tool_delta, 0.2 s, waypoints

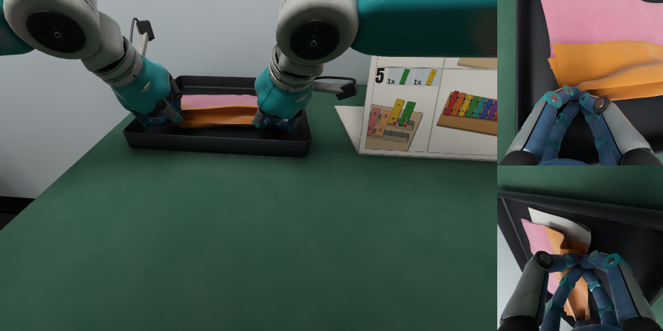R 43 190 363, -8 81 59, -76 33 -56, 9, tips 0 -12 121, 9 0 120, 0 10 120, -4 0 117. L -140 190 376, 21 81 55, 72 -51 47, 1, tips 0 4 125, 10 0 125, 0 -11 118, -6 0 122. Base. Head 4 40. Camera 226, 0 64 77, 100 0 0

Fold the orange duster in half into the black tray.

R501501497500500500498t500495500i506500501m500506501r488500505 L498499497500500500508t500512498i505500497m500496505r491500501 E500501
